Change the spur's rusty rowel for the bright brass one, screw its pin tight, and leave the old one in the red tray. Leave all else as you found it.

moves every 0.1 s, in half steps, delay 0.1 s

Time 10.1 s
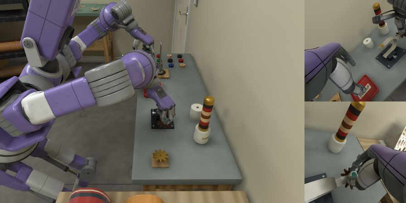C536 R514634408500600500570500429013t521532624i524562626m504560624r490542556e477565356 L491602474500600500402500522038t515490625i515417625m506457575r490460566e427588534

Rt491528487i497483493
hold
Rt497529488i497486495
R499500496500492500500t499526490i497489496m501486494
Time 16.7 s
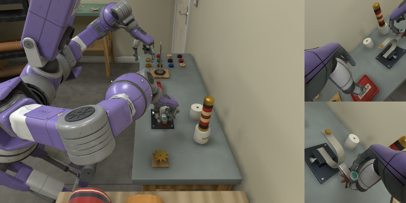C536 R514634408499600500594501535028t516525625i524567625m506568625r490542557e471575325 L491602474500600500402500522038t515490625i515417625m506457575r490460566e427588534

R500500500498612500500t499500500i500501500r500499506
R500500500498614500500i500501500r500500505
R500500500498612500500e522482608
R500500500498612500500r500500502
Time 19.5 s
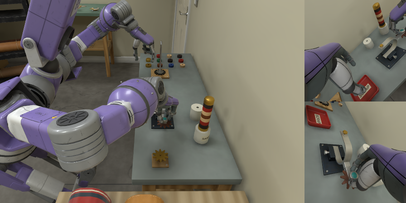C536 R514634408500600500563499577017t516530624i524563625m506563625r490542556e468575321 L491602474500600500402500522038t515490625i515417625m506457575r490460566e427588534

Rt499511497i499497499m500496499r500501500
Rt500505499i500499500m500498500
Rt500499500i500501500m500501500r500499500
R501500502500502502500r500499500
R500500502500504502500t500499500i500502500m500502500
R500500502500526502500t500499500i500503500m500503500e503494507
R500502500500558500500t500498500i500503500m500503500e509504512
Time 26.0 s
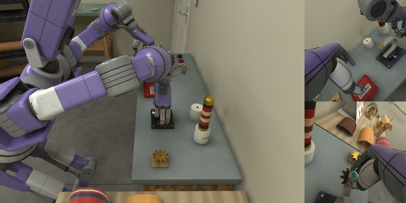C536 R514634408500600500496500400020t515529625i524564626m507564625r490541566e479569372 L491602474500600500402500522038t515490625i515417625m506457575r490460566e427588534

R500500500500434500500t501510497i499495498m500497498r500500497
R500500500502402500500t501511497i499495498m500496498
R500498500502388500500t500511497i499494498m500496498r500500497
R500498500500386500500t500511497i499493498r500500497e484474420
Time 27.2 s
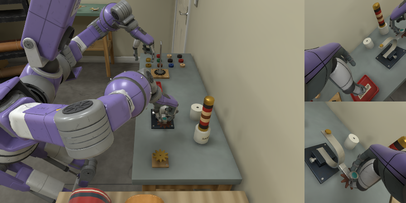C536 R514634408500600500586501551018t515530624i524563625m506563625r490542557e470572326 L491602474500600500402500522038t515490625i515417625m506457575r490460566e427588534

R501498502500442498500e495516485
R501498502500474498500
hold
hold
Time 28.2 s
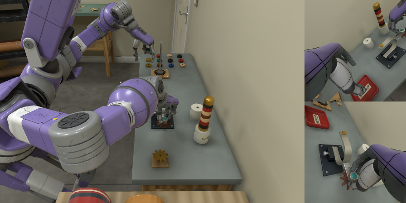C536 R514634408500600500567500574021t515527624i524563625m507564625r490542556e468576321 L491602474500600500402500522038t515490625i515417625m506457575r490460566e427588534

R500502500500588500500t500497500i500503500m500503500
R500500500498600500500t500498500i500504500m500503500r500499502
R500498502498610500500r500499505
R500500502499612498500i500502500r500499505
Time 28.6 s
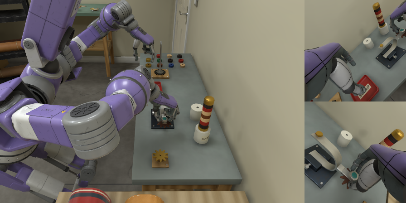C536 R514634408499600500597501525026t515525624i524566625m507567625r490542557e472575328 L491602474500600500402500522038t515490625i515417625m506457575r490460566e427588534

R500500500498612500500m500501500r500499506
R500500500498614500500e522482606
R500500500498614500500r500500503
R500500500498614501500e510492599
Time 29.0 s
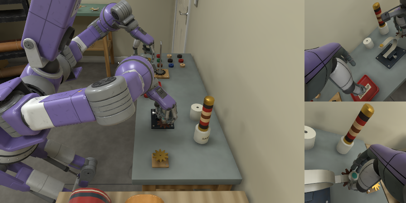C536 R514634408500600501578500437028t515525624i524568625m507569625r490540565e479571348 L491602474500600500402500522038t515490625i515417625m506457575r490460566e427588534

R498502500500610502500r500500501e502490587
R498500500498612500500e496488587
R500500500498590500500t500505500i500495500m500495500e496496563
R502498500500546500500
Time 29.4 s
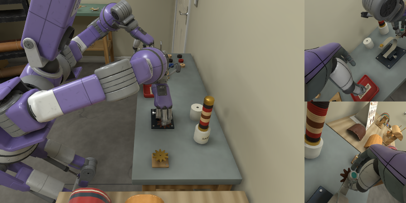C536 R514634408500600500508500400028t515525624i524568625m507569625r490540566e479569367 L491603474500600500402500522038t515490625i515417625m506457575r490460566e427588534

Rt500505500i500495500m500495500
R500502500500498500500t500501500i500499500m500500499
R500500502500476500500t501506498i499498499m500499499r500500499
R500500500500434500500t501511496i499496498m499496498r500500497
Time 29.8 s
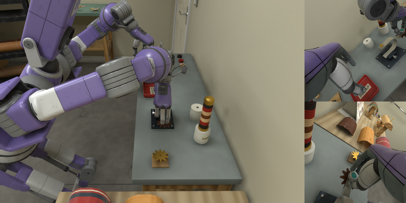C536 R514634408500600500498500400020t515529625i524564626m507565625r490540566e479570371 L491602474500600500402500522038t515490625i515417625m506457575r490460566e427588534

R500500498500402500500t501509497
R500498500500390500500t500506498i500497499m500497499r500500497e485468433
R500498500500388500500t500508498i500497499r500500497
R500498500500388498500t500509498i499496499m500497499
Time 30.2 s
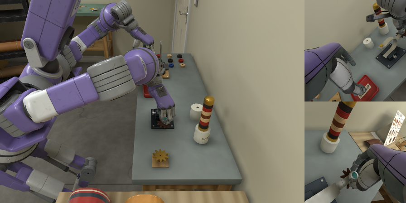C536 R514634408499600500555500416018t516531624i523564625m506564624r490540563e477565361 L491602474500600500402500522038t515490625i515417625m506457575r490460566e427588534

R500498500502390500500t500510497r500500497e480498401
R500500500502390500500t500511497i499495499m500496499
R500500500500386500500r500501497
R500500500500390500500t500511497e473530405
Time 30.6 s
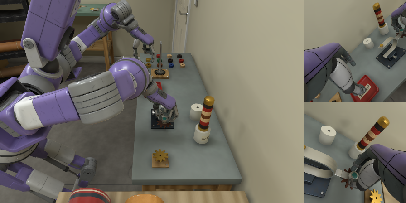C536 R514634408500600500600500496018t515531624i523563625m506564625r490541559e473564341 L491602474500600500402500522038t515490625i515417625m506457575r490460566e427588534

R502500500500396500500
R502498500502406500500r500501499
R502498500502416500500
R502498500502440500500
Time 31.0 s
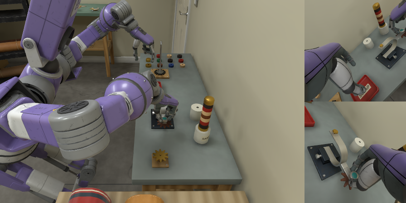C536 R514634408500600500577500564018t515531624i523563625m506563625r490542557e469571324 L491602474500600500402500522038t515490625i515417625m506457575r490460566e427588534

hold
R501500502500494500500
hold
hold
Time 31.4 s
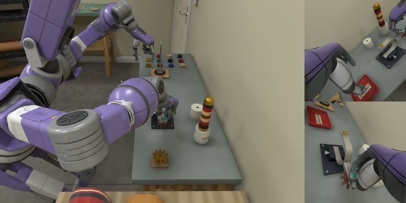C536 R514634408500600500563500577018t515530624i523563625m506563625r490542557e468575321 L491602474500600500402500522038t515490625i515417625m506457575r490460566e427588534

R501500502500502500500t499510497i500497499r500501499
Rt499505499i500498500m500499500
Rt501500500i500501500m500501500r500499500
R501500502500508502500t500499500r500499501e499486506
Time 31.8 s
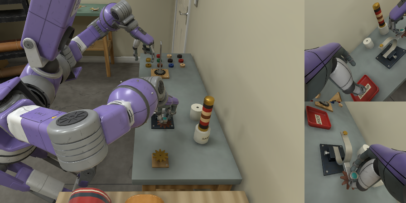C536 R514634408501600501563499577019t515529624i524563625m506563625r490543556e468575321 L491602474500600500402500522038t515490625i515417625m506457575r490460566e427588534

R500500500498536501500t500499500i500502500m500502500e504490511
R498502500498566501500t500499500i500503500m500503500e513506515
R500502502500586500500t500498500i500503500m500503500
R501500502500600500500r500500501
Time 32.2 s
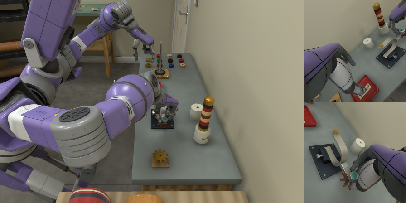C536 R514634408499600500585501553023t515527624i523565625m506566625r490542557e469574323 L491602474500600500402500522038t515490625i515417625m506457575r490460566e427588534

R501498502500608500500t500498500i500502500m500502500r500499505
R500500500498614500500r500498506
R500500498498614500500i500502500r500499506
R500500500498614500500r500499504e522482608
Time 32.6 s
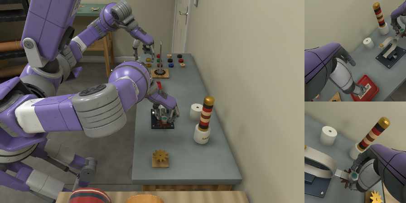C536 R514634408499600501597501476028t515525624i523568625m506568625r490540562e475570338 L491602474500600500402500522038t515490625i515417625m506457575r490460566e427588534

R500500500498612500500r500500503
R498500500498612501500e514502598
R498502500498612501500
R498502500498614501500e503506583
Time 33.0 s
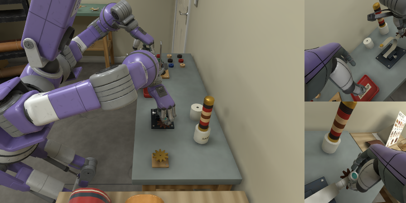C536 R514633408500600501558501418028t515525624i523569625m506568625r490540566e479569358 L491602474500600500402500522038t515490625i515417625m506457575r490460566e427588534

R498500501500594500500t500504500i500497500m500497500
R500496502500552500500t500505500m500496500
Ri500497500
Rt500504500i500497500m500496500
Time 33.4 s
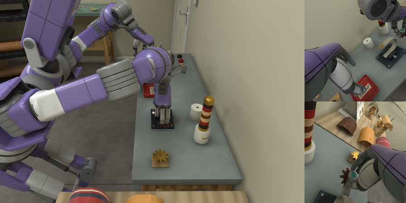C536 R514633408500600500495500400022t515529624i523566625m506565625r490540566e480571370 L491602474500600500402500522038t515490625i515417625m506457575r490460566e427588534

R500502500498480500500t500499500i500497500
R500502500500438500500i500496500m500500501
R500500500500404500500t500505499i500499500m500499500
R500498500500388498500t501510497i499498499m500497498r500500497e485466431
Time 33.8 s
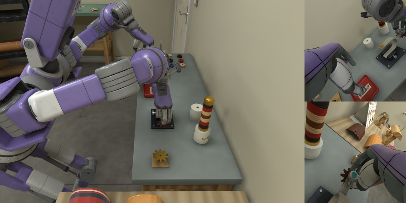C536 R514634408500600500524500403021t515528624i524564625m506564626r490540566e479569368 L491602474500600500402500522038t515490625i515417625m506457575r490460566e427588534

R500498500500386500500t501513496i499496498m500495497
R500498500500388500500m500495498r500500497
R502498500502390500500i500495499m500494498r500500497
R502498500502386500500t499511497e475508396
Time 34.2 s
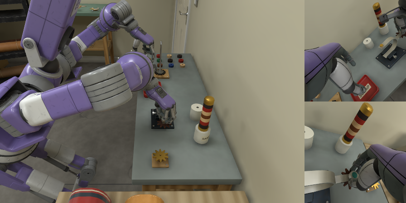C536 R514634408500600500588500453018t516531624i523564625m506564625r490540562e477565352 L491602474500600500402500522038t515490625i515417625m506457575r490460566e427588534

R500498500500388500500r500500497
R500498500500390500500r500501497
R502498500502394500500
R500498500502402500500e480532444
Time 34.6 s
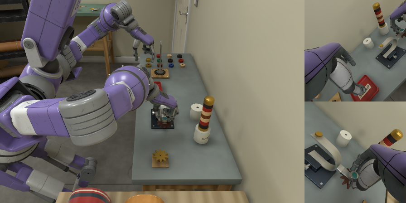C536 R514634408500600499595501533017t515531624i524563625m506563625r490541558e471569330 L491602474500600500402500522038t515490625i515417625m506457575r490460566e427588534

R502498500500410500500r500501498
R501498502500438498500
R501498502502472499500
hold
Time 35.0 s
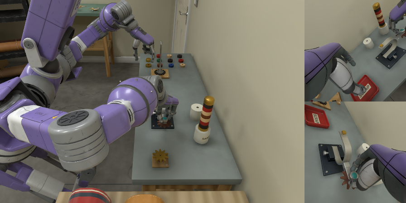C536 R514634408500600500564500576017t515530624i524562625m506563625r490542556e468575321 L491602474500600500402500522038t515490625i515417625m506457575r490460566e427588534

hold
R500500500500500500500
hold
hold
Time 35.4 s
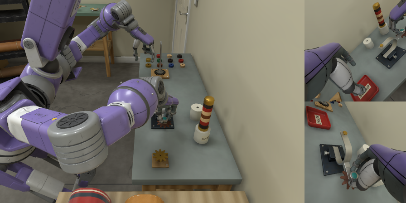C536 R514634408500600501564499577017t515530624i524562625m506563625r490542556e468576321 L491602474500600500402500522038t515490625i515417625m506457575r490460566e427588534

hold
hold
R500500500
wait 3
Rt500508498i499498499m500497499r500501500
R501498502t500501500i500499500m500499500r500501500
Rt500499500i500501500m500501500r500499500
R500500502500508500500t500499500i500502500m500502500r500499500
R500502500498536501500t500499500i500503500m500503500e503496505
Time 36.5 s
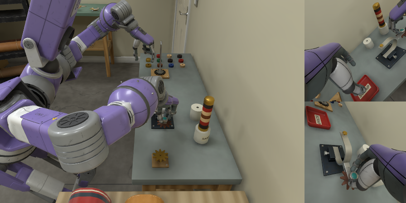C536 R514633408500600501564500577020t515528625i524563625m506563625r490543556e468576321 L491602474500600500402500522038t515490625i515417625m506457575r490460566e427588534

R500502500498568501500t500498500i500503500m500503500e515510516
R500500502500590500500
R500500502500600498500t500498500i500502500m500502500r500499504
R500498500500610498500m500502500r500499505
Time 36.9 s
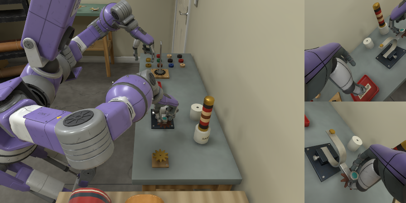C536 R514634408499600500590501544025t515526624i524566625m506567625r490542556e471576325 L491602474500600500402500522038t515490625i515417625m506457575r490460566e427588534

R500500500500612500500t500499500i500502501r500498506
R500500500498612501500r500499506e529476605
R500502500498612501500e521478610
R500500500498612500500
